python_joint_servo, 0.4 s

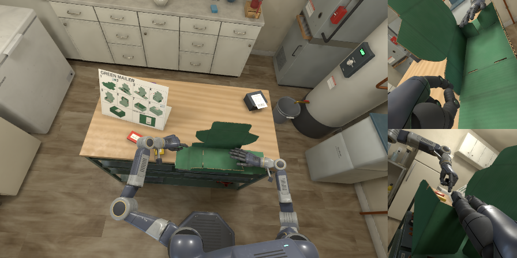R joints 48 41 -55 77 106 -77 -65, 495 -93 892, -1 64 -77, 27 74 62, 30, tips 57 103 73, 27 143 97, 4 154 102, -17 145 97, -40 124 84. L joints 62 80 -78 70 119 -73 -65, 544 286 946, 9 -19 -98, -40 89 -21, 0, tips 33 -78 94, 28 -110 121, 5 -40 64, -10 -37 59, -22 -38 54. Torso joints 520. Base. Camera 159 255 1972, 45 -6 -89, 5 -99 9
right.servo_j([0.833, 0.709, -0.965, 1.343, 1.848, -1.353, -1.128])
right.gripper.move(0.030)
right.move_thumb(0.057, 0.103, 0.073)
right.move_index(0.027, 0.143, 0.097)
right.move_middle(0.004, 0.154, 0.102)
right.move_ring(-0.017, 0.145, 0.097)
right.move_little(-0.040, 0.124, 0.084)
left.servo_j([1.084, 1.388, -1.365, 1.215, 2.083, -1.274, -1.127])
left.gripper.move(0.000)
left.move_thumb(0.033, -0.078, 0.094)
left.move_index(0.028, -0.110, 0.121)
left.move_middle(0.005, -0.040, 0.064)
left.move_ring(-0.010, -0.037, 0.059)
left.move_little(-0.022, -0.038, 0.054)
torso.move(0.520)
base.move(0.000, 0.000, 0.000)

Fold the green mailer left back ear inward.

right.servo_j([0.825, 0.705, -0.971, 1.310, 1.843, -1.354, -1.124])
right.gripper.move(0.034)
right.move_thumb(0.061, 0.099, 0.076)
right.move_index(0.027, 0.144, 0.097)
right.move_little(-0.044, 0.116, 0.091)
left.servo_j([0.997, 1.351, -1.371, 1.079, 2.058, -1.291, -1.213])
left.move_index(0.028, -0.109, 0.121)
left.move_ring(-0.009, -0.038, 0.060)
torso.move(0.519)
